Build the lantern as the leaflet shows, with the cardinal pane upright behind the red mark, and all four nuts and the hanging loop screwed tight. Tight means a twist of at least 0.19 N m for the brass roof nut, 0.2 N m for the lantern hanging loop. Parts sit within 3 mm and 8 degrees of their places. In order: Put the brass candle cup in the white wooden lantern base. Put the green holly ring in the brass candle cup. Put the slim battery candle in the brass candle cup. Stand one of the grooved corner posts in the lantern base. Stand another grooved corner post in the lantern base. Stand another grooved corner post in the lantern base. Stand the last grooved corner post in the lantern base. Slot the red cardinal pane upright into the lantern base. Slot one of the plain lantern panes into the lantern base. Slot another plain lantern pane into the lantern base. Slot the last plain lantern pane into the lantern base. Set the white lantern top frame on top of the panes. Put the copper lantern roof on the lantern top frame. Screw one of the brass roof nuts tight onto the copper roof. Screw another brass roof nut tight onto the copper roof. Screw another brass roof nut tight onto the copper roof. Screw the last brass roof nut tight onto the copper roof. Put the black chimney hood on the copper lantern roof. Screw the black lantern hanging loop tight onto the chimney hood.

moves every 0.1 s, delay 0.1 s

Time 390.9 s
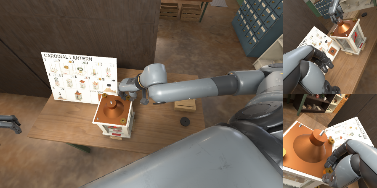C558 R484633331496600502408496538014t517531623i525560625m506562624r486543556e596576308 L390607279499600500439500421044t517484623i526423625m506423625r487460566e386529181 E477557

R502501502500524499500
R502501502500530500500
R502501502500527500500
R503501502500519499500
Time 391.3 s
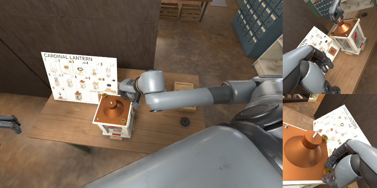C558 R484633330497600503427496568013t517531623i525559625m506563624r486543556e593588303 L390607279499600500439500421044t517484623i526423625m506423625r487460566e387529181 E477557

R503501503500510499500
R503501503500504499500
hold
hold
